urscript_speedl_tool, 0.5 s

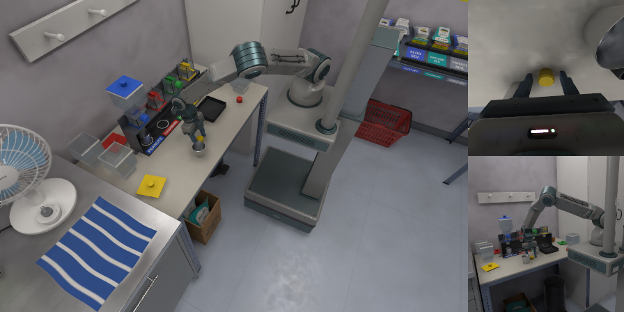R -156 925 789, 23 97 -11, 44 0 90, 56. Base. Camera 940, 0 80 60, 100 0 0

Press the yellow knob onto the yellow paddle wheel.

speedl(in_tool([0.000, 0.000, 0.002, 0.00, 0.00, 0.00]), a=5)
rq_move(198)
set_base([0.000, 0.000, 0.000])
